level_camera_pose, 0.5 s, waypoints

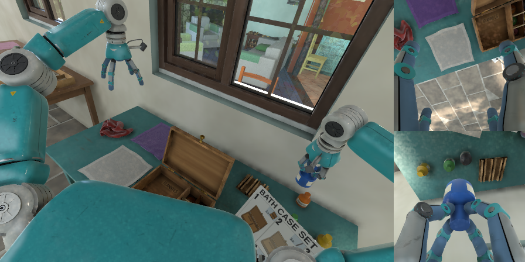R 410 434 408, 19 96 19, 2 -19 98, 19, tips 0 -17 122, 18 0 123, 0 16 122, -15 0 123. L -242 305 666, 0 100 0, 98 0 -20, 126, tips 0 73 123, 73 0 123, 0 -73 123, -73 0 123. Base. Camera 811, 6 61 79, 100 -10 0
R602609352519596519502481598019t500500500i500500500m500500500r500500500 L439576417500600500598500480126t500500500i500500500m500500500r500500500 B500500500

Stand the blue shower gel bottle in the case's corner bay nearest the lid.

R553608355516596521488481597005t500513494i480498489m500481490r515498492
